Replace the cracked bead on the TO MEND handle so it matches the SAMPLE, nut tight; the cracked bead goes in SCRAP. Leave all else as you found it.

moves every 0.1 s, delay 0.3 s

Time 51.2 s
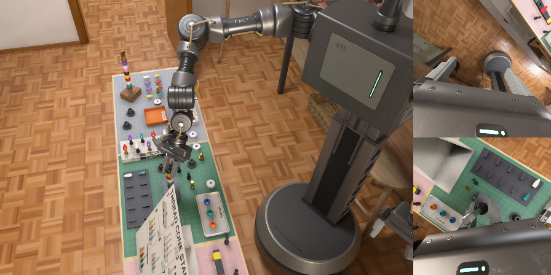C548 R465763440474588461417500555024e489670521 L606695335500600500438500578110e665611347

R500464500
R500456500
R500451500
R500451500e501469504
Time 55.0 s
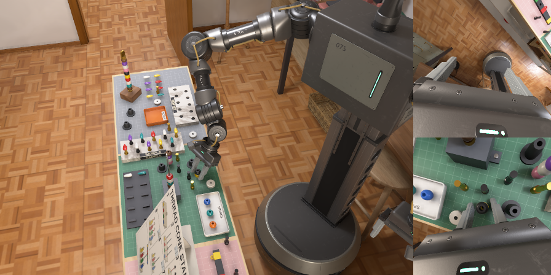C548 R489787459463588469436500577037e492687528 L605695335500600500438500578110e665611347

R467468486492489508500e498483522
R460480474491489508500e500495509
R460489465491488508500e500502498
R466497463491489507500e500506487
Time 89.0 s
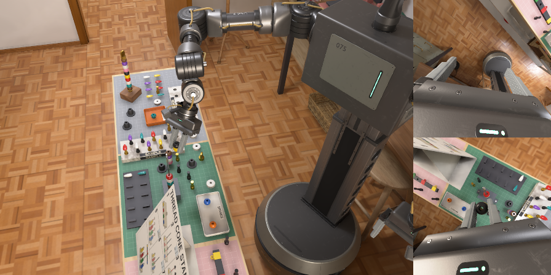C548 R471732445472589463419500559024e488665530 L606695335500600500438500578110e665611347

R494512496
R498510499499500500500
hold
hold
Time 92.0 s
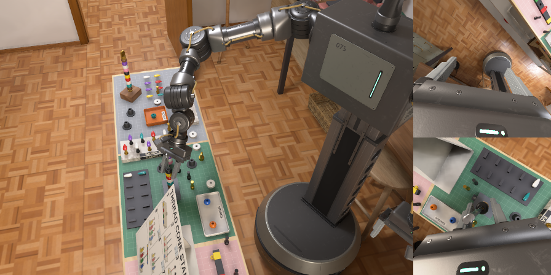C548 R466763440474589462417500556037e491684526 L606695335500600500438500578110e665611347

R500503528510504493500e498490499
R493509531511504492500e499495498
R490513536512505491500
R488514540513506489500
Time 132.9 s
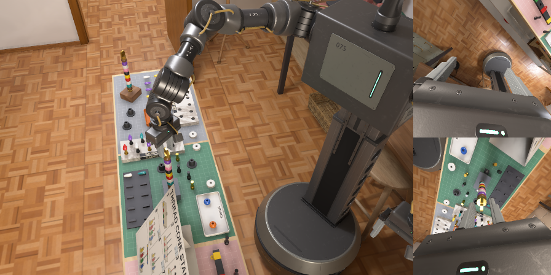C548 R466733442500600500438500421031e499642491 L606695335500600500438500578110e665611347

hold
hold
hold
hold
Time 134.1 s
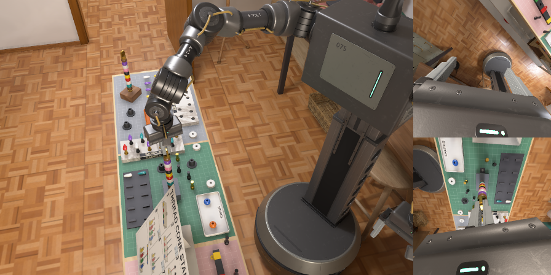C548 R466732441500600501407501463005e498644491 L606695335500600500438500578110e665611347

R500501500500557500500
R500501500500557501500e500500499
R499501500500557501500
R499501500500558500500e500500500
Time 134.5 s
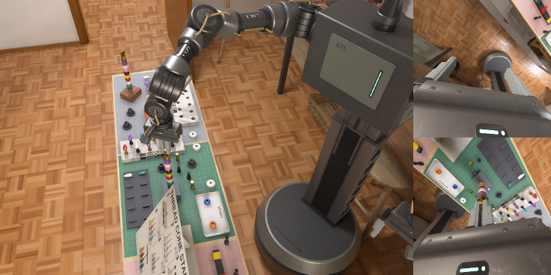C548 R466732442501600500408501539005e497647492 L606695335500600500438500578110e665611347

R499501500500557500500e500501499
R499501500500557500500e501497498
R500501500501556500500
R500501500501546500500e500501501
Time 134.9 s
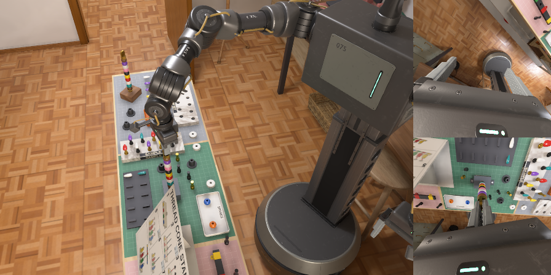C548 R466732442501600500468501595005e497647492 L606695335500600500438500578110e665611347

R500501501501534500500e500499501
R499501501500525500500
R500501501500524500500
R500501500501523500500e501500499
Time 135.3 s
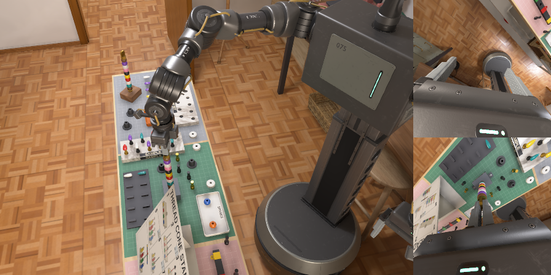C548 R466732441500600500529500596005e497647492 L606695335500600500438500578110e665611347

R500501500501523500500
R500501500501523500500e501499499
R500501501500522500500
R499501501500515500500
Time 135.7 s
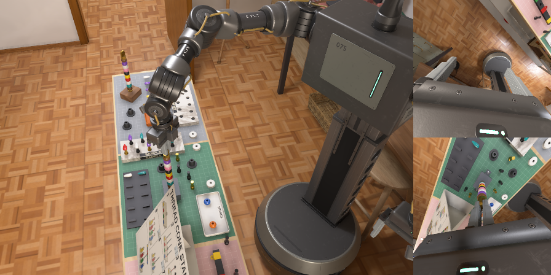C548 R466732441500600500557500582005e497647492 L606695335500600500438500578110e665611347

hold
hold
hold
R500501500501508500500
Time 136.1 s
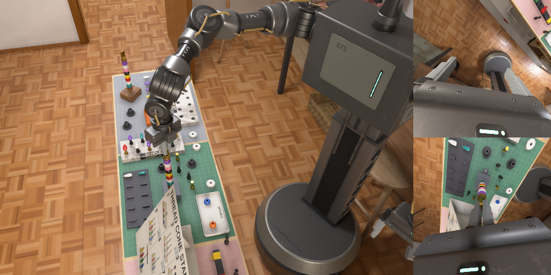C548 R466732441500600500573500569005e497647493 L606695335500600500438500578110e665611347

R500501500501516500500e502497497
R500501500501521500500
R500501501500522500500
R500501501500522500500
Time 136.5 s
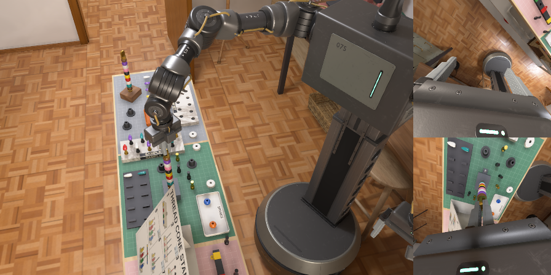C548 R466732441500600500577500564005e497648492 L606695335500600500438500578110e665611347

R500501501500521500500e500497501
R500501501500514500500
hold
hold
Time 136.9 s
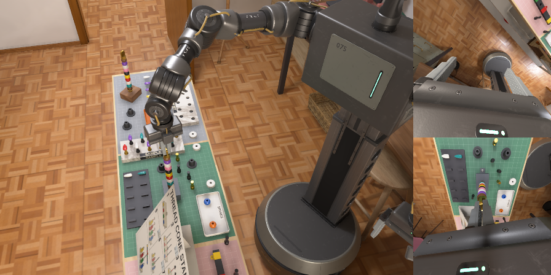C548 R466732441500600500593500537005e497647493 L606695335500600500438500578110e665611347

R499501500501501499500
hold
hold
hold
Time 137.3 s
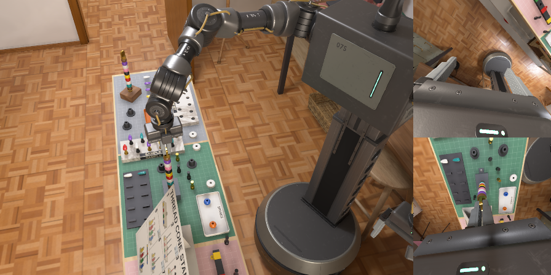C548 R466732442500600500595500532005e497646493 L606695335500600500438500578110e665611347

R500501501500501500532
hold
hold
hold
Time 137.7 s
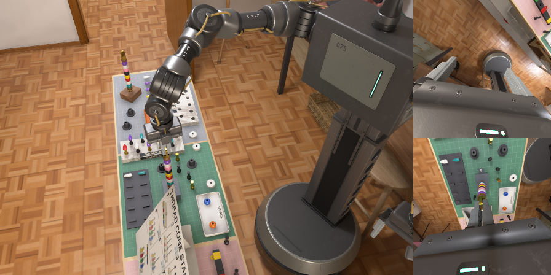C548 R466732441500600500595500532009e497646492 L606695335500600500438500578110e665611347

hold
hold
R501495500
R500488500
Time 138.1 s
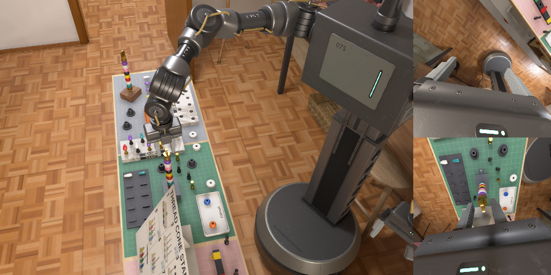C548 R466733442500600500595500531037e497647492 L605695335500600500438500578110e665611347

R500478500
R500468500
R501462500e508470498
R500462500
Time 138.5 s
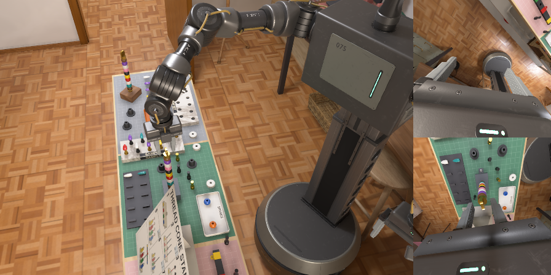C548 R466729442500600500595500531037e497644493 L605695335500600500438500578110e665611347

R500468500
R500477500
R500486501
hold
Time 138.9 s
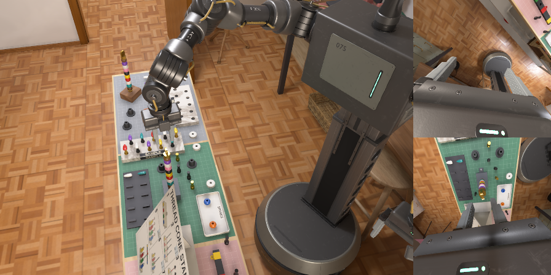C548 R466716441500600500595500531037e500636492 L606695335500600500438500578110e665611347

hold
hold
hold
hold
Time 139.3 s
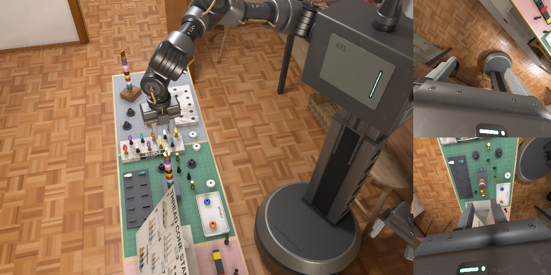C548 R466711442500600500595500531037e501632492 L606695335500600500438500578110e665611347

R500500500
hold
hold
hold
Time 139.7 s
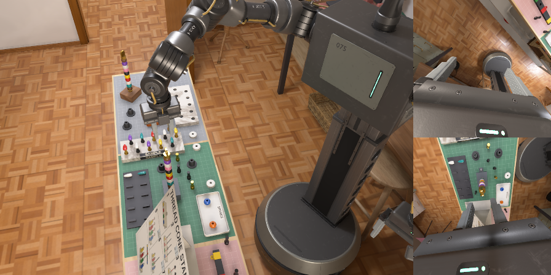C548 R466711442500600500595500531037e501632492 L606695335500600500438500578110e665611347

hold
hold
hold
hold
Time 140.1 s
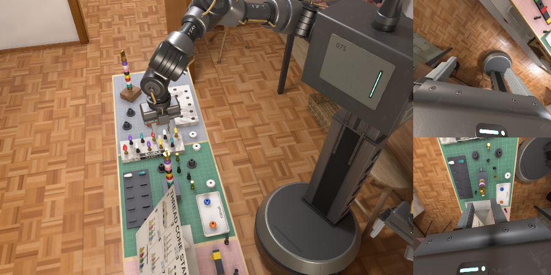C548 R466711442500600500595500531037e501632492 L606695335500600500438500578110e665611347

done
